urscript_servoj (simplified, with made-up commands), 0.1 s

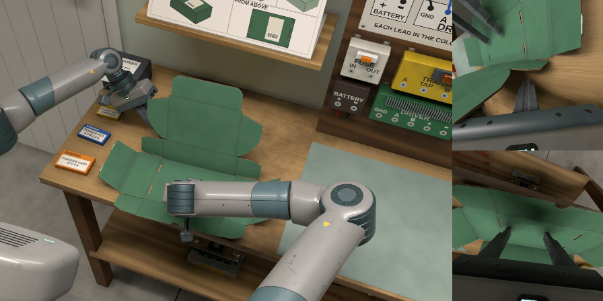R joints 90 24 -108 122 -137 79 -80, 600 -35 779, 58 9 -81, -15 99 0, 85. L joints 75 29 -72 59 -71 78 -152, 750 133 795, -5 -62 -78, -9 79 -61, 0. Torso joints 578. Base. Camera -79 -297 1869, 61 18 -78, 34 -94 5
right: servoj([1.5674, 0.4125, -1.8808, 2.1374, -2.3848, 1.3751, -1.3971])
right: rq_move(86)
left: servoj([1.3019, 0.5042, -1.2556, 1.0227, -1.2396, 1.3565, -2.6575])
left: rq_move(255)
set_torso([0.578])
set_base([0.000, 0.000, 0.0000])

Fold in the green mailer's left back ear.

right: servoj([1.5509, 0.4091, -1.8892, 2.1137, -2.3889, 1.3631, -1.3968])
left: servoj([1.2998, 0.5018, -1.2626, 1.0019, -1.2685, 1.3384, -2.6983])
set_torso([0.577])
